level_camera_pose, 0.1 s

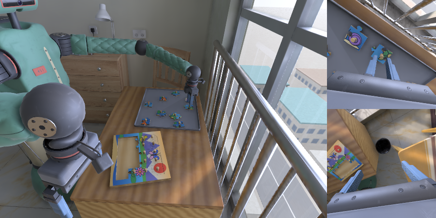R -168 377 238, 0 100 0, -26 0 -96, 110. L 191 649 1040, 0 100 0, 26 0 -96, 25. Base. Camera 702, 1 56 83, 100 -2 0
R458594309500600500474500404110 L548662510500600500526500404025 B500500500

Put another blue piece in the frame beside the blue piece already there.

L548664510
